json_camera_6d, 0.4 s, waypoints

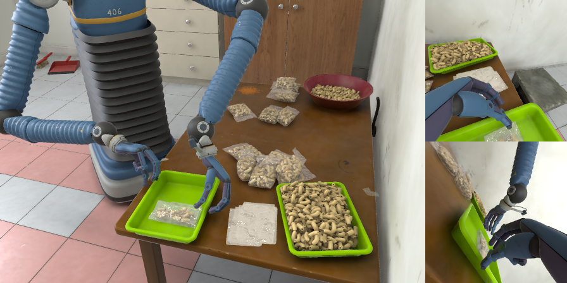R -212 127 1246, 38 92 -11, 77 -38 -51, 30, tips 15 20 145, 23 65 141, 6 65 141, -9 31 70. L -23 194 1120, -37 92 -10, -93 -36 7, 30, tips 15 -18 145, 23 -64 142, 6 -64 142, -10 -65 137. Camera 1225, -5 -85 -53
{"right": {"position": [-0.212, 0.127, 1.246], "rotation": [0.508, -0.109, 0.854, 0.772, -0.383, -0.508], "gripper": 0.030, "thumb": [0.015, 0.020, 0.145], "index": [0.023, 0.065, 0.141], "middle": [0.006, 0.065, 0.141], "ring": [-0.009, 0.031, 0.070]}, "left": {"position": [-0.023, 0.194, 1.120], "rotation": [-0.031, -0.124, -0.992, -0.930, -0.361, 0.074], "gripper": 0.030, "thumb": [0.015, -0.018, 0.145], "index": [0.023, -0.064, 0.142], "middle": [0.006, -0.064, 0.142], "ring": [-0.010, -0.065, 0.137]}}

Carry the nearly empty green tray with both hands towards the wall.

{"right": {"position": [-0.209, 0.153, 1.260], "rotation": [0.508, -0.109, 0.854, 0.772, -0.383, -0.508], "gripper": 0.028, "thumb": [0.015, 0.021, 0.145], "index": [0.023, 0.062, 0.142], "middle": [0.006, 0.062, 0.142], "ring": [-0.009, 0.031, 0.071]}, "left": {"position": [-0.023, 0.220, 1.134], "rotation": [-0.030, -0.127, -0.992, -0.930, -0.359, 0.074], "gripper": 0.015, "thumb": [0.015, -0.031, 0.145], "index": [0.022, -0.056, 0.141], "middle": [0.006, -0.059, 0.141], "ring": [-0.010, -0.058, 0.137]}}
